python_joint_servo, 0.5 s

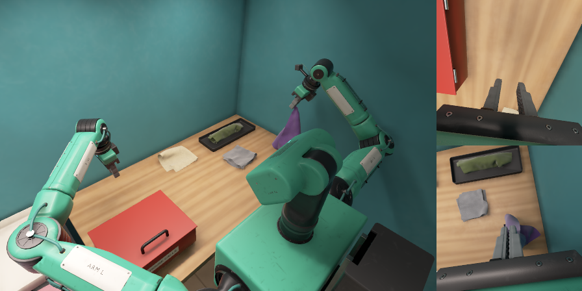R joints 129 93 -88 106 93 -107 13, 431 -592 297, 41 -1 -91, -1 -100 1, 3. L joints 99 29 -86 73 -80 94 -44, 703 154 163, 1 -14 -99, 100 1 1, 27. Torso joints 541. Base. Camera -63 374 841, 56 -56 -61, -69 -72 3
right.servo_j([2.255, 1.630, -1.537, 1.854, 1.627, -1.862, 0.235])
right.gripper.move(0.003)
left.servo_j([1.720, 0.510, -1.500, 1.279, -1.392, 1.632, -0.774])
left.gripper.move(0.027)
torso.move(0.541)
base.move(0.000, 0.000, 0.000)

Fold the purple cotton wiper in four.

right.servo_j([2.483, 1.498, -1.596, 1.775, 1.746, -1.931, 0.323])
left.servo_j([1.687, 0.547, -1.452, 1.309, -1.343, 1.580, -0.789])
torso.move(0.543)
